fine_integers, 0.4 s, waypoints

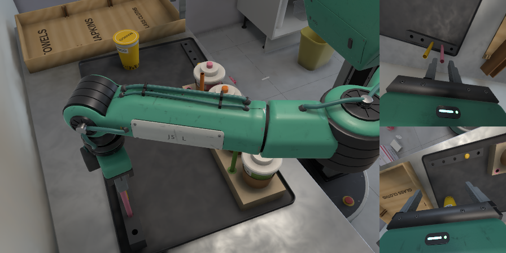R 447 -395 955, 0 0 -100, 6 100 0, 109. L 782 207 965, 0 0 -100, -12 99 0, 28. Camera 764 570 1516, -22 -61 -76, -94 35 -1
44736,-39480,95517,882,31381,9,10864,78151,20695,96450,1837,-31329,-61,2765

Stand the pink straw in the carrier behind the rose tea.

44732,-39467,95525,881,31381,4,10865,78331,20593,92789,1834,-31365,-35,2765
